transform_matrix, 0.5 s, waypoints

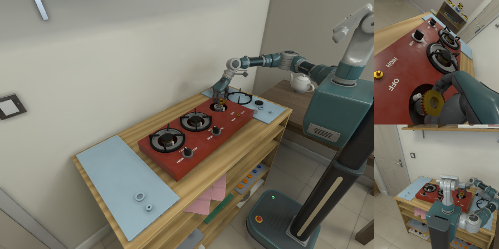R 571 16 966, 0 0 -100, 9 100 0, 48, tips 15 15 124, 24 78 126, 6 77 126, -10 43 56, -22 42 51. Base. Camera 15 862 1558, 57 -55 -61, -72 -69 -4
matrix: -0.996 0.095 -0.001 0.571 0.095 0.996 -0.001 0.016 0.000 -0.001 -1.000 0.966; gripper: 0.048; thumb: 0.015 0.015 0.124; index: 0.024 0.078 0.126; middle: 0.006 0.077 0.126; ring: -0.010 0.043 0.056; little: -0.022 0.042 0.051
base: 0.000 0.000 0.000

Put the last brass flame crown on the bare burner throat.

matrix: -0.995 0.095 0.004 0.579 0.095 0.995 0.000 0.026 -0.004 0.001 -1.000 0.957; gripper: 0.033; thumb: 0.016 0.029 0.122; index: 0.023 0.069 0.125; middle: 0.006 0.070 0.124; ring: -0.010 0.044 0.055; little: -0.021 0.041 0.051
